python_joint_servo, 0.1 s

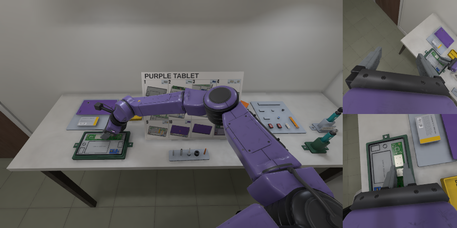R joints 92 17 69 71 104 39 -33, 632 48 38, 27 58 -77, 91 -42 0, 21. L joints 153 88 66 121 45 116 5, 461 410 352, 62 16 -77, 24 -97 0, 94. Torso joints 684. Base. Head -26 46. Camera 123 -35 601, 63 -30 -72, -43 -90 0
right.servo_j([1.611, 0.299, 1.204, 1.239, 1.815, 0.676, -0.571])
right.gripper.move(0.021)
left.servo_j([2.670, 1.529, 1.151, 2.108, 0.778, 2.022, 0.087])
left.gripper.move(0.094)
torso.move(0.684)
base.move(0.000, 0.000, 0.000)
head.move(-0.449, 0.799)

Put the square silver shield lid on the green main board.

right.servo_j([1.605, 0.302, 1.205, 1.240, 1.814, 0.669, -0.571])
right.gripper.move(0.017)
